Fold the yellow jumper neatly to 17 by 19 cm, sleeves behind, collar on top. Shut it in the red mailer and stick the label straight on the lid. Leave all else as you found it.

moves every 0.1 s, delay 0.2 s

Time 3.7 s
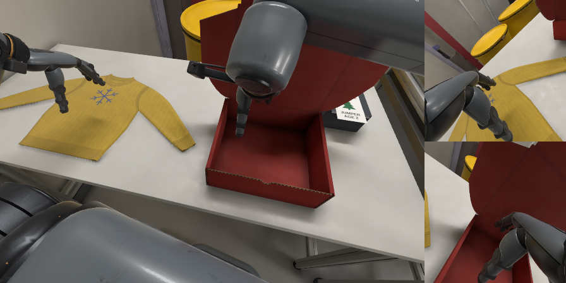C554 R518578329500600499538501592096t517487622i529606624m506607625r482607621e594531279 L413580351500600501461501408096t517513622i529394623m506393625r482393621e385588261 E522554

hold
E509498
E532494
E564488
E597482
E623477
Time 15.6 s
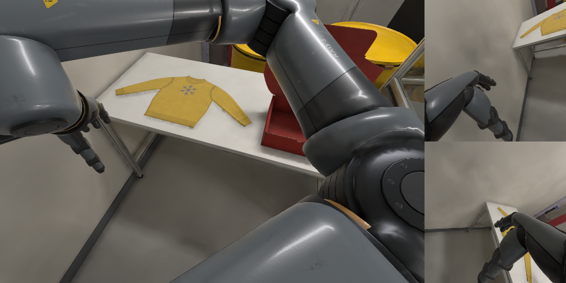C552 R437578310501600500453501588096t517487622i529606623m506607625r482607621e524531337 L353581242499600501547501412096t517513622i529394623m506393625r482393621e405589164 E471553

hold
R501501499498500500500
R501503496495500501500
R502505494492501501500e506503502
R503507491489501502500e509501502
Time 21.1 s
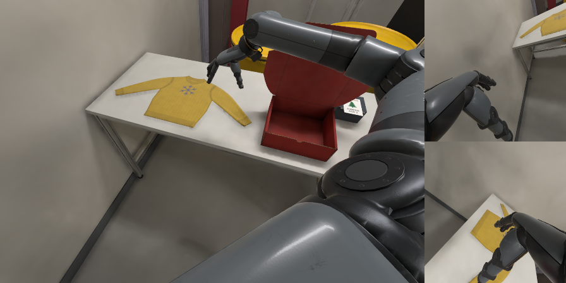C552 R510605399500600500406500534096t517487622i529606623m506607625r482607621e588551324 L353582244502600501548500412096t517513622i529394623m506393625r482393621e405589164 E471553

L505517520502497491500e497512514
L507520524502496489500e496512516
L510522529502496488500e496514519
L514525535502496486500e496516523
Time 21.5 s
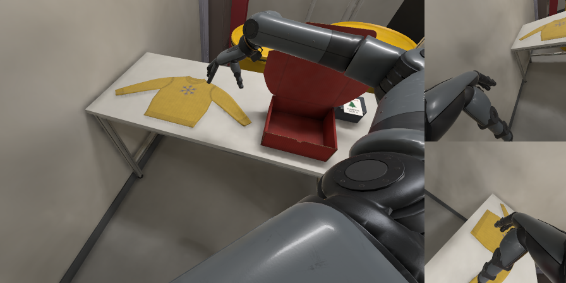C552 R510605399500600500406500534096t517487622i529606623m506607625r482607621e588551324 L356589252515599504552496415096t517513622i529394623m506393625r482393621e403594170 E471553

L518526540501496485500e496516527
L523526545500496485500e496516530
L529525550499496485500e496516533
L535524553498497485500e496515536
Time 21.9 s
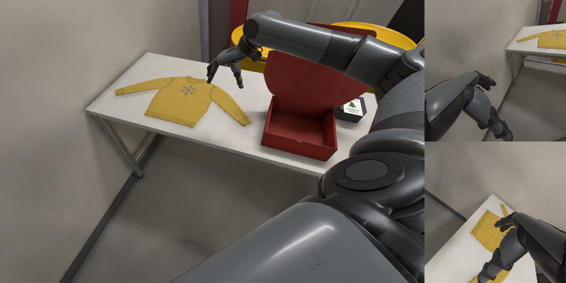C552 R510605399500600500406500534096t517487622i529606623m506607625r482607621e588550324 L364600269536593507555485418096t517513622i529394623m506393625r482393621e401601182 E471553

L541523556496498485500e497514540
L547520557495498486500e498512542
L553518558494499488500e499509544
L560516557492500491500
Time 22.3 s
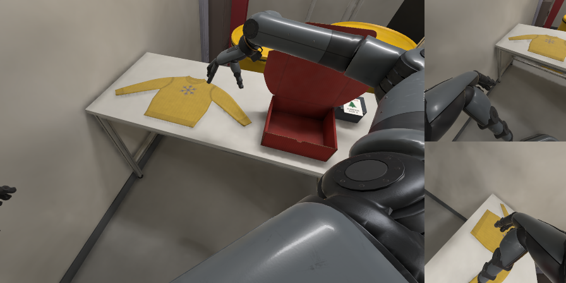C552 R510605399500600500406500534096t517487622i529606623m506607625r482607621e588550324 L383610293556583503552467421096t517513622i529394623m506393625r482393621e400606199 E471553

L565513554491500494500
L569511549491500496500
L572510544491500499500e504498547
L573509538492501502500e503494546
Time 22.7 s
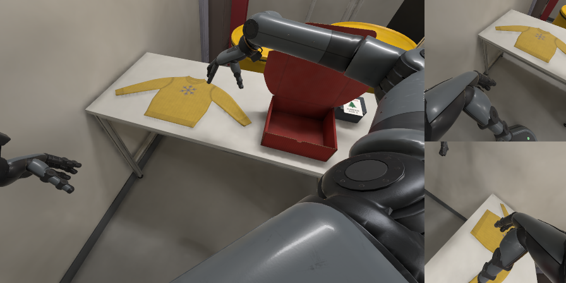C553 R510605399500600500406500534096t517487622i529606623m506607625r482607621e588551323 L410616315565576491547451427096t517513622i529394623m506393625r482393621e400608219 E471553

L572509531492501505500e505491545
L569509524493500508500e507489543
L565510518495499511500e508487541
L560511512497499512500e509486538
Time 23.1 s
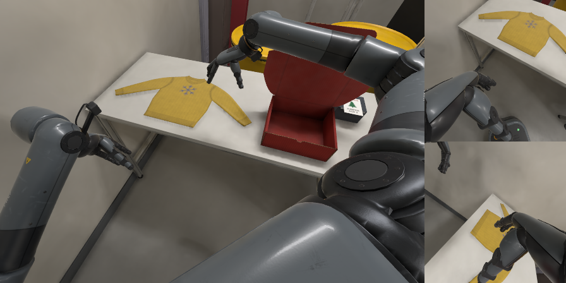C553 R510605399500600500406500534096t517487622i529606623m506607625r482607621e588550323 L441620329559578481550445433096t517513622i529394623m506393625r482393621e403604239 E471553

L554512507498499514500e510484536
L546513504500499515500e511483533
L539514502502499515500e510483530
L532514500504499515500e510482527
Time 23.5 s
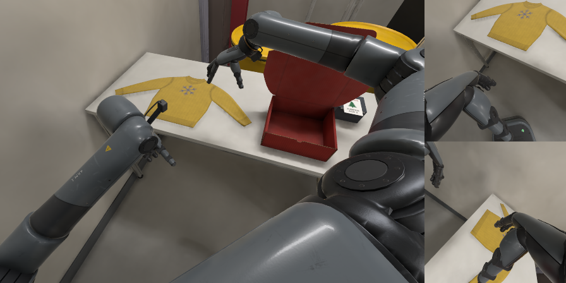C553 R510605399500600500406500534096t517487622i529606623m506607625r482607621e588551323 L464626333542588479562455436096t517513622i529394623m506393625r482393621e407597255 E471553

L525513499505499515500e510483524
L519512499506499514500e510483521
L514512500507499513500e509484519
L509510500507499512500e508486516
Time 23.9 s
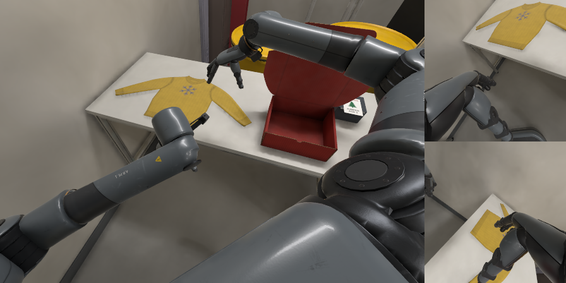C553 R510605399500600500406500534096t517487622i529606623m506607625r482607621e588551323 L475632333521597486571475434096t517513622i529394623m506393625r482393621e411590266 E471553

L506508500506500510500e508488513
L504506501506500509500e506489510
L502505500505500507500e505491508
L501504500504500505500e504494506
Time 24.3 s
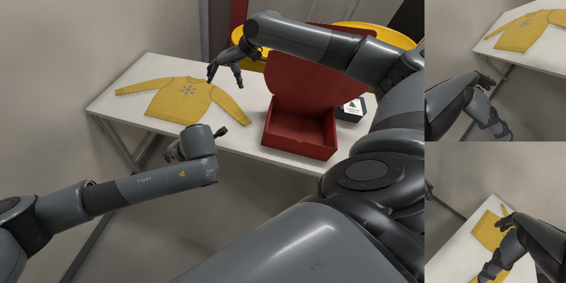C553 R510605399500600500406500534096t517487622i529606623m506607625r482607621e588550323 L477636334505600496574493433096t517513622i529394623m506393625r482393621e415584272 E471553

L500503501503500503500e502496504
hold
hold
hold
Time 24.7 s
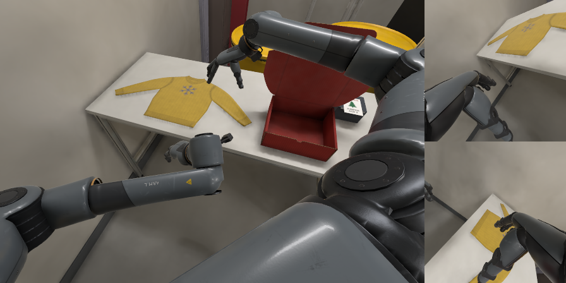C553 R510605399500600500406500534096t517487622i529606623m506607625r482607621e588550323 L477637334500600500575500433096t517513622i529394623m506393625r482393621e416582274 E471553

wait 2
B503500500
B511500500
B521500500
B530500500
